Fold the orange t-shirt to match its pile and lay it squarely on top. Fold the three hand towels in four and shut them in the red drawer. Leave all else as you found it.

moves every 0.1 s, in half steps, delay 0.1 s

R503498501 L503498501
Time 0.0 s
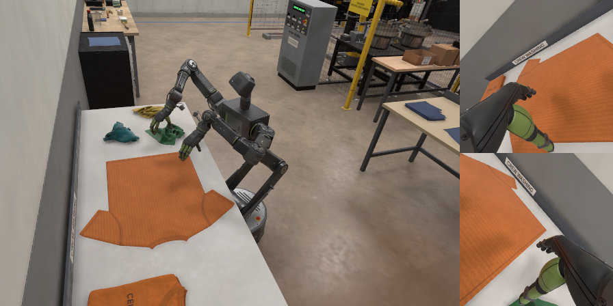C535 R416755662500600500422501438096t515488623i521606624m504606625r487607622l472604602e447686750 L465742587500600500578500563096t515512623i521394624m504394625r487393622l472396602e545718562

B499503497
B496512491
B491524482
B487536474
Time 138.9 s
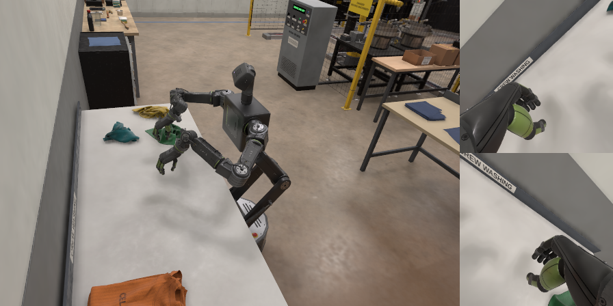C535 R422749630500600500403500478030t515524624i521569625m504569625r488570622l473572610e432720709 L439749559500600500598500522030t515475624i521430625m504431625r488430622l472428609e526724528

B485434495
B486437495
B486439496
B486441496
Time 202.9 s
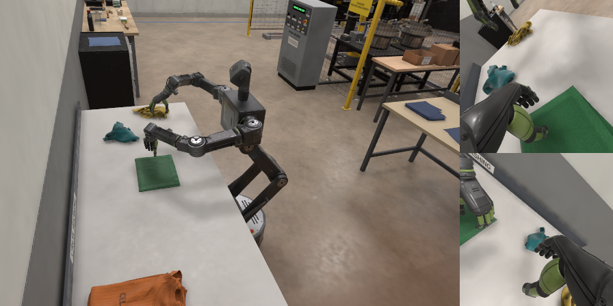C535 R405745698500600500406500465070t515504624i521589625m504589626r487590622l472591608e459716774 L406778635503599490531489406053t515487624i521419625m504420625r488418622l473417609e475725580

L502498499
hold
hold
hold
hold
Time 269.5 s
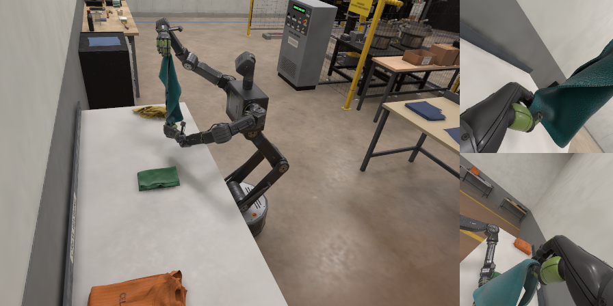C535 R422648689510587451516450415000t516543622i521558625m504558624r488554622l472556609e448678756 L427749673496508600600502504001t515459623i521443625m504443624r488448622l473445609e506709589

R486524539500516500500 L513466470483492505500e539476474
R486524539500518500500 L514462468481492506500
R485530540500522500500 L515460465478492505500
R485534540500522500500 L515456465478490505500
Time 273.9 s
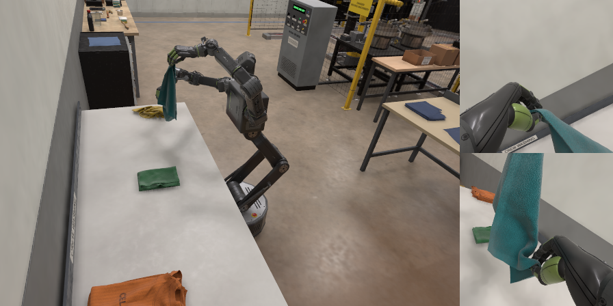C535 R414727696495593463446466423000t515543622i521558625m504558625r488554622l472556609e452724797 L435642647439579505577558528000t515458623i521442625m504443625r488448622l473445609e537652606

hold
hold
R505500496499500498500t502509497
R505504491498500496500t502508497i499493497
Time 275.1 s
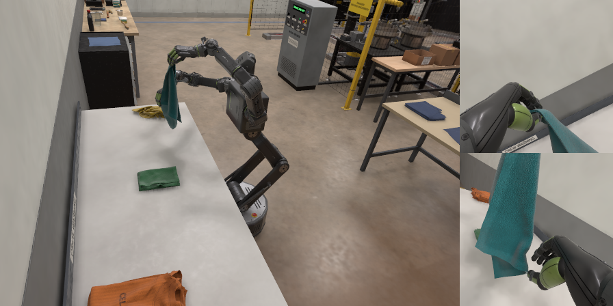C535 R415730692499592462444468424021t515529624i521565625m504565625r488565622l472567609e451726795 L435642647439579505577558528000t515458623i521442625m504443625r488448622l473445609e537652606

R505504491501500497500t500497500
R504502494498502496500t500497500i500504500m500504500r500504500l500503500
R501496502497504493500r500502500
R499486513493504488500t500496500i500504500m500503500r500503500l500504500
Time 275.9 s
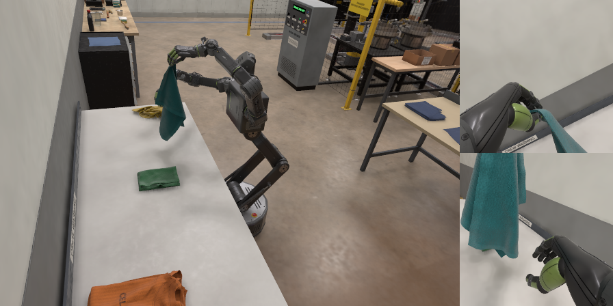C535 R415729694509590456436472428036t515521624i521573626m504572625r488573622l472575609e453726797 L435642647439579505577558528000t515458623i521442625m504443625r488448622l473445609e537652606

R495486528484512474500
R496492526484512474500i500502500
R498498525483512477500
R498502525482514479500
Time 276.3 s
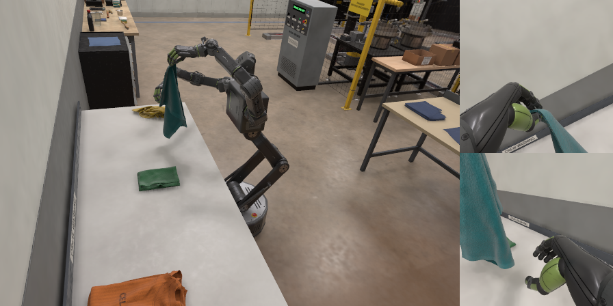C535 R413725701524579444424479438044t515517624i521576626m504577625r487577622l472579609e456727802 L435642647439579505577558528000t515458623i521442625m504443625r488448622l473445609e537652606

R499504522480516480500
R501506522480516480500e532502534
R501506522480516480500
R500508520481516482500
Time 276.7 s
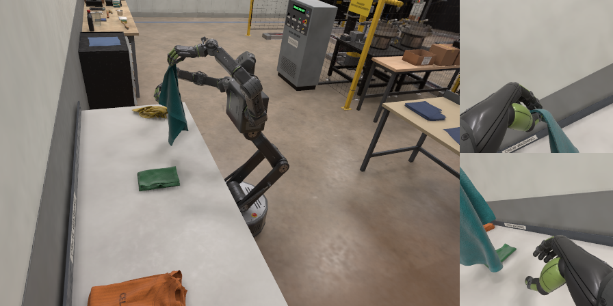C535 R413725706528566431415484450045t515517624i521577626m504577625r487577622l472579609e462728808 L435642647439579505577558528000t515458623i521442625m504443625r488448622l473445609e537651606

R501510517481516482500
R501510517480514480500
R502512514479514481500
R503512512479516481500
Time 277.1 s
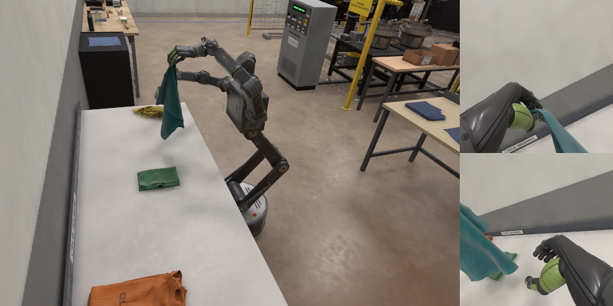C535 R412727710528551419408491462045t515517624i521577626m504577625r487577622l472579609e468728814 L435642647439579505577558528000t515458623i521442625m504443625r488448622l473445609e537651606

R504512509481516482500
R506514504479514483500
R506518499477516488500
R510522498475518493500
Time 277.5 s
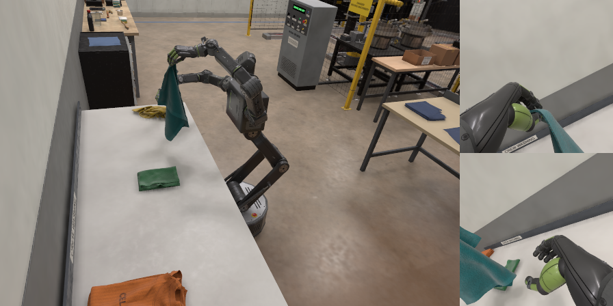C535 R412730712524534409403499474045t515517624i521577626m504577625r488577622l472579609e474728818 L435642647439579505577558528000t515458623i521442625m504443625r488448622l473445609e537651606

R513528494474518496500
R512530493474516496500
R511524491479512498500
R509518492486510498500e496486502
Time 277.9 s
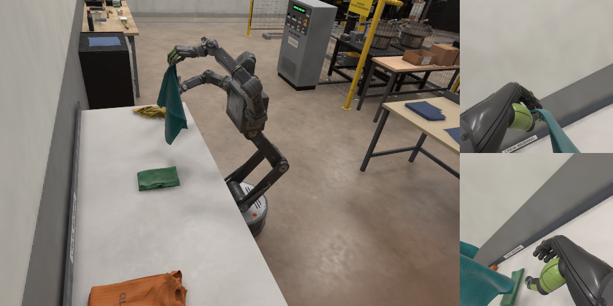C535 R414735711513515402401500487045t515517624i521577626m504577625r488577622l472579609e478728821 L435642647439579505577558528000t515458623i521442625m504443625r488448622l473445609e537651606

R507508495493506499500e493480499
Re497492499
hold
hold
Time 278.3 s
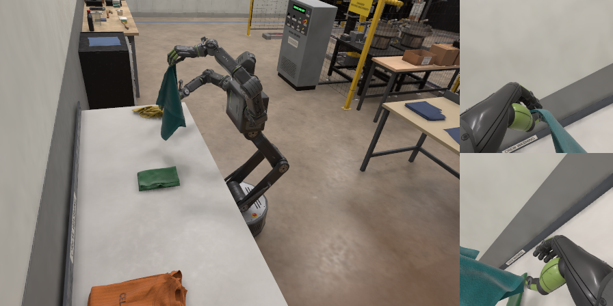C535 R414738710508508401400500492045t515517624i521577626m504577625r488577622l472579609e477726821 L435642647439579505577558528000t515458623i521442625m504443625r488448622l473445609e537651606

hold
hold
hold
hold
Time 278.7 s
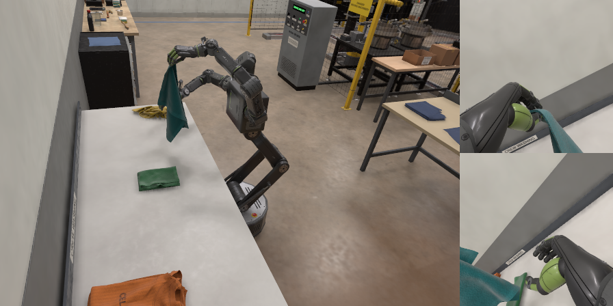C535 R414738710509509401400500491045t515517624i521577626m504577625r488577622l472579609e477726821 L435642647439579505577558528000t515458623i521442625m504443625r488448622l473445609e537651606

hold
hold
hold
hold
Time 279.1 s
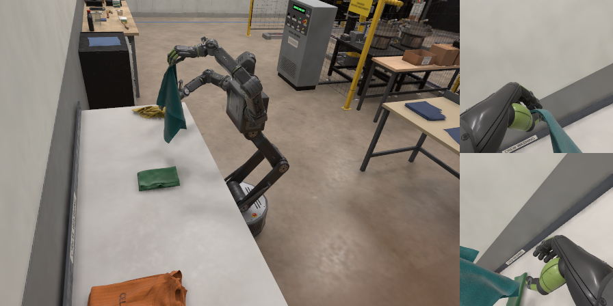C535 R414738710509509401400500491045t515517624i521577626m504577625r488577622l472579609e477726821 L435642647439579505577558528000t515458623i521442625m504443625r488448622l473445609e537651606

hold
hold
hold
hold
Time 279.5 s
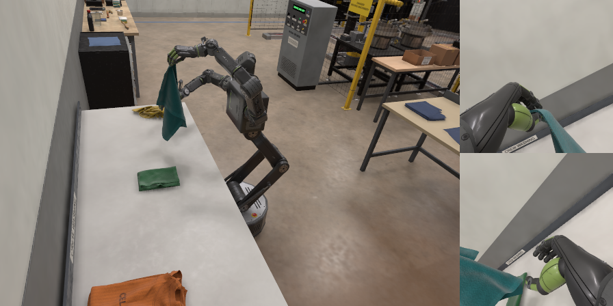C535 R414738710509509401400500491045t515517624i521577626m504577625r488577622l472579609e477726821 L435642647439579505577558528000t515458623i521442625m504443625r488448622l473445609e537651606

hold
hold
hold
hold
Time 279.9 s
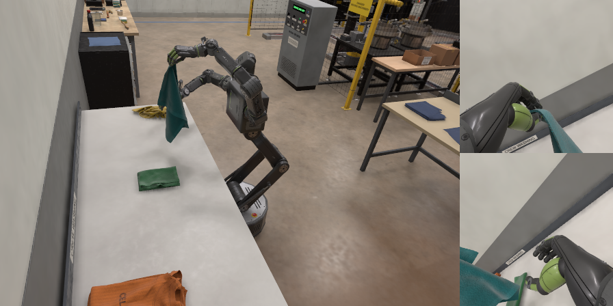C535 R414738710509509401400500491045t515517624i521577626m504577625r488577622l472579609e477726821 L435642647439579505577558528000t515458623i521442625m504443625r488448622l473445609e537651606

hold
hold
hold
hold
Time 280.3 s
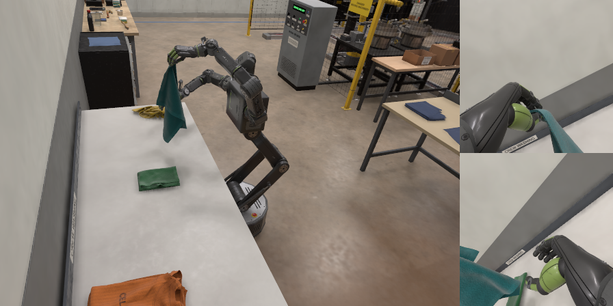C535 R414738710509509401400500491045t515517624i521577626m504577625r488577622l472579609e477726821 L435642647439579505577558528000t515458623i521442625m504443625r488448622l473445609e537651606

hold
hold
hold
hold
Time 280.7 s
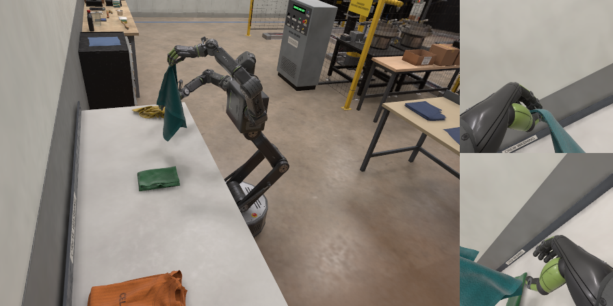C535 R414738710509509401400500491045t515517624i521577626m504577625r488577622l472579609e477726821 L435642647439579505577558528000t515458623i521442625m504443625r488448622l473445609e537651606

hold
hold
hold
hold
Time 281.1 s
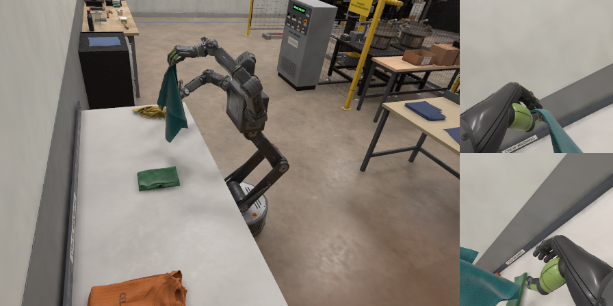C535 R414738710509509401400500491045t515517624i521577626m504577625r488577622l472579609e477726821 L435642647439579505577558528000t515458623i521442625m504443625r488448622l473445609e537651606

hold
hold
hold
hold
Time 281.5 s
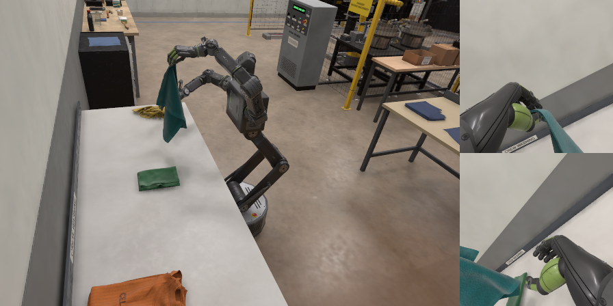C535 R414738710509509401400500491045t515517624i521577626m504577625r488577622l472579609e477726821 L435642647439579505577558528000t515458623i521442625m504443625r488448622l473445609e537651606

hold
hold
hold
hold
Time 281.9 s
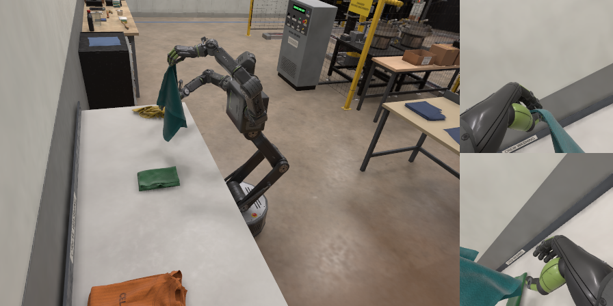C535 R414738710509509401400500491045t515517624i521577626m504577625r488577622l472579609e477726821 L435642647439579505577558528000t515458623i521442625m504443625r488448622l473445609e537651606

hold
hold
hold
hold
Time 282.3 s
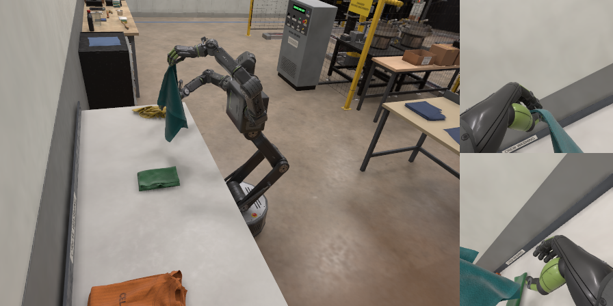C535 R414738710509509401400500491045t515517624i521577626m504577625r488577622l472579609e477726821 L435642647439579505577558528000t515458623i521442625m504443625r488448622l473445609e537651606

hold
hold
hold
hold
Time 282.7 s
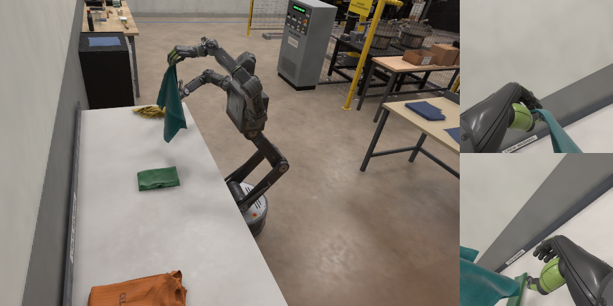C535 R414738710509509401400500491045t515517624i521577626m504577625r488577622l472579609e477726821 L435642647439579505577558528000t515458623i521442625m504443625r488448622l473445609e537651606

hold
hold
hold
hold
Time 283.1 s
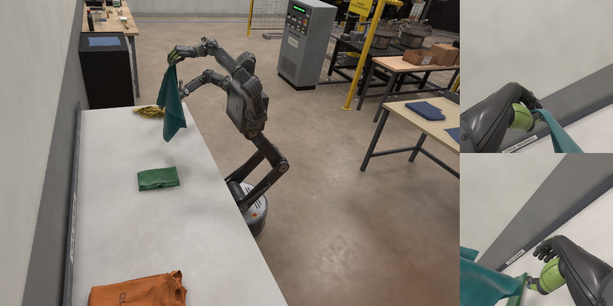C535 R414738710509509401400500491045t515517624i521577626m504577625r488577622l472579609e477726821 L435642647439579505577558528000t515458623i521442625m504443625r488448622l473445609e537651606

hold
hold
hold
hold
